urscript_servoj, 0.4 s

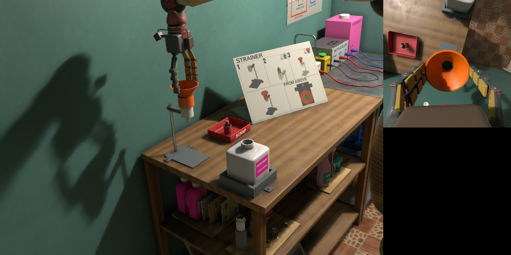R joints -25 49 11 44 0 77 -168, 749 338 304, -3 -1 -100, -23 97 -1, 97. Torso joints 251. Base. Camera -127 1242 761, 62 -65 -45, -75 -66 -9
servoj([-0.4387, 0.8522, 0.1884, 0.7730, 0.0002, 1.3508, -2.9319])
rq_move(68)
set_torso([0.251])
set_base([0.000, 0.000, 0.0000])

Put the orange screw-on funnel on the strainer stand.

servoj([-0.4383, 0.8295, 0.2055, 0.7984, 0.0016, 1.3083, -2.9328])
rq_move(79)
set_base([0.000, 0.000, -0.0002])
